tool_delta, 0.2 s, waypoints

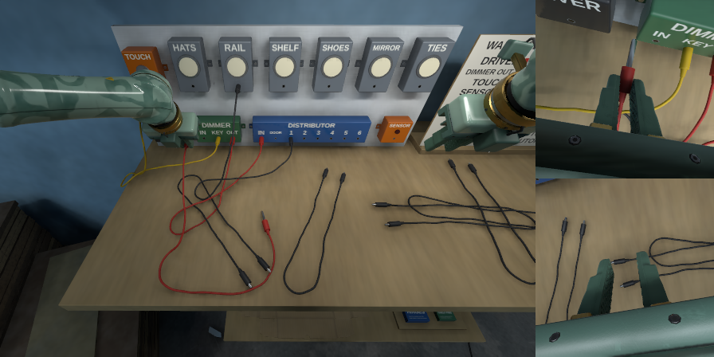R 313 263 350, -1 86 51, 100 1 0, 26. L -214 381 511, -1 86 51, 100 1 0, 13. Base. Head 0 45. Camera 469, 0 71 71, 100 0 0

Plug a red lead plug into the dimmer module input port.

R500500500 L497513506501501499487 B500500500
